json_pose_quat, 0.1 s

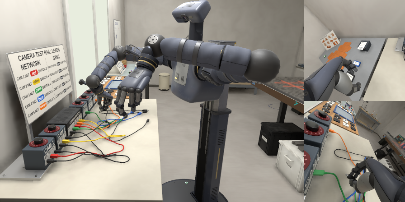R 481 -287 78, 4 -5 -100, -75 -66 0, 7, tips 15 35 123, 24 57 125, 7 58 125, -10 41 57, -21 41 52. L 495 362 301, 5 -6 -100, -82 -58 0, 33, tips 15 -22 124, 23 -71 125, 6 -71 125, -10 -40 66, -22 -39 59. Base. Camera 661 995 544, -34 -89 -31, -93 35 1
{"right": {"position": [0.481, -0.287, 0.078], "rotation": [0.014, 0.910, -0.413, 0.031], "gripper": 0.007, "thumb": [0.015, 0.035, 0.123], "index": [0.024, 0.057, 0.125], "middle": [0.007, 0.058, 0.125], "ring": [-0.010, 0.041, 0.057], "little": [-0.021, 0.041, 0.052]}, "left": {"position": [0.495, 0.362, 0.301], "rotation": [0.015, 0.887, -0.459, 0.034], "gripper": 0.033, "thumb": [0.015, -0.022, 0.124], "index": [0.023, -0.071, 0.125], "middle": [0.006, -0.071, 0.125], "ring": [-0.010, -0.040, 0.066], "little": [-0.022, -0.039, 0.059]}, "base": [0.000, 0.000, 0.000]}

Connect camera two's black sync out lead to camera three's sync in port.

{"right": {"position": [0.491, -0.282, 0.085], "rotation": [0.010, 0.956, -0.291, 0.033], "gripper": 0.000, "thumb": [0.017, 0.051, 0.119], "index": [0.022, 0.049, 0.122], "middle": [0.006, 0.050, 0.121], "ring": [-0.011, 0.042, 0.057]}, "left": {"position": [0.495, 0.361, 0.301], "thumb": [0.015, -0.022, 0.125], "index": [0.024, -0.070, 0.125], "little": [-0.021, -0.040, 0.058]}}
